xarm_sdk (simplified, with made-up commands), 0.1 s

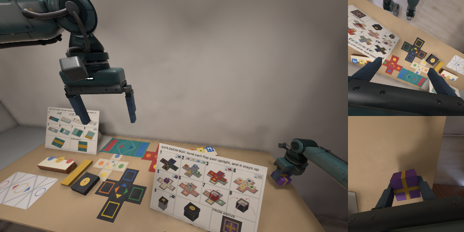R 439 -569 873, 0 0 -100, 2 -100 0, 52. L 390 146 1276, 0 0 -100, 0 100 0, 110. Base. Camera 120 -6 1433, 86 -6 -50, -6 -100 0
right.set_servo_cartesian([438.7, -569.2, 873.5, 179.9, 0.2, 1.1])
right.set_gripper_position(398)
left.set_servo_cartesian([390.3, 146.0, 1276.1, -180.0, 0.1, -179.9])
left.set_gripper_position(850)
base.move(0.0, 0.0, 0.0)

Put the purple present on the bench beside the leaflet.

right.set_servo_cartesian([436.4, -567.6, 922.7, 180.0, 0.3, 1.1])
right.set_gripper_position(360)
left.set_servo_cartesian([390.3, 146.0, 1276.3, -180.0, 0.1, -179.9])
